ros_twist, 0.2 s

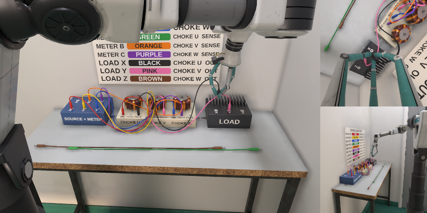R 475 -637 157, 18 11 -98, 98 -9 17, 6, tips 0 -14 199, 6 4 199, -7 4 199. Base. Camera -383 -293 616, 86 -10 -50, -14 -99 -3

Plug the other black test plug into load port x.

twist: {linear: {x: 0.032, y: -0.005, z: -0.094}, angular: {x: 0.02, y: -0.22, z: -0.32}}
gripper: {position: 0.000}
thumb: {thumb_x: 0.000, thumb_y: 0.000, thumb_z: 0.000}
index: {index_x: 0.000, index_y: 0.000, index_z: 0.000}
middle: {middle_x: 0.000, middle_y: 0.000, middle_z: 0.000}
cmd_vel: {linear: {x: 0.000, y: 0.000}, angular: {z: 0.00}}
